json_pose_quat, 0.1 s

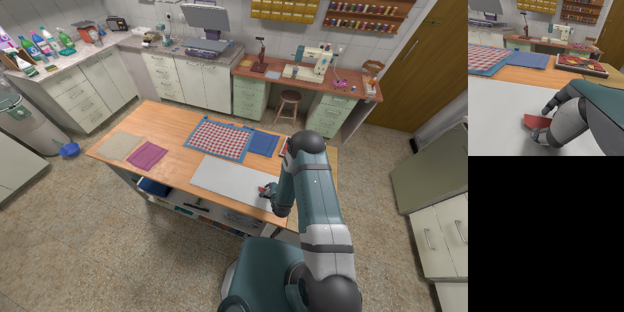R 465 172 32, 17 51 -84, 96 -28 3, 17, tips 15 24 124, 15 69 125, 6 43 74. Base. Head 19 53. Camera 9 198 914, 57 20 -80, 33 -94 0
{"arm": {"position": [0.465, 0.172, 0.032], "rotation": [0.159, -0.766, -0.578, -0.233], "gripper": 0.017, "thumb": [0.015, 0.024, 0.124], "index": [0.015, 0.069, 0.125], "middle": [0.006, 0.043, 0.074]}, "base": [0.000, 0.000, 0.000], "head": [0.337, 0.926]}

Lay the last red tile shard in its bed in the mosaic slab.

{"arm": {"position": [0.464, 0.172, 0.023], "rotation": [0.154, -0.766, -0.582, -0.225], "gripper": 0.012, "thumb": [0.015, 0.026, 0.124], "index": [0.015, 0.065, 0.125], "middle": [0.006, 0.044, 0.074]}}
